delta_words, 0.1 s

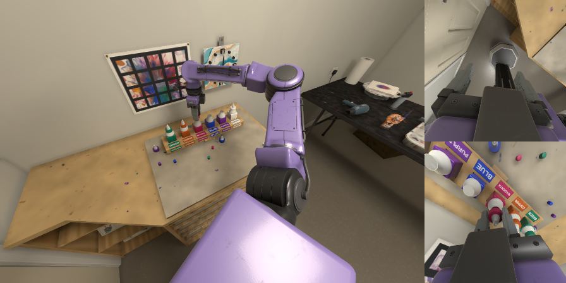R -78 445 571, 0 100 1, -18 1 -98, 31. L -368 250 -46, 0 100 0, 62 0 79, 94. Base. Head -52 48. Camera 1480, 0 75 66, 100 0 0

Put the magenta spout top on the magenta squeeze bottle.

R left 1 down 4 near 1 close 10 L right 0
